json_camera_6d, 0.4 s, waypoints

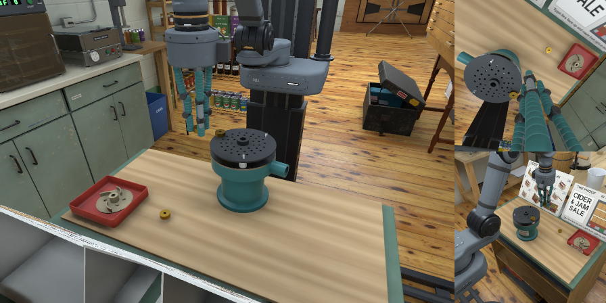R -63 -56 607, 1 86 52, -68 38 -62, 24. Base. Camera 1334, -2 -85 -52
{"arm": {"position": [-0.063, -0.056, 0.607], "rotation": [0.731, 0.344, -0.589, -0.682, 0.385, -0.622], "gripper": 0.024}, "base": [0.000, 0.000, 0.000]}

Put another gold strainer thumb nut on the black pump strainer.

{"arm": {"position": [0.014, -0.048, 0.589], "rotation": [0.990, -0.092, 0.111, 0.143, 0.513, -0.846], "gripper": 0.015}, "base": [0.000, 0.000, 0.000]}
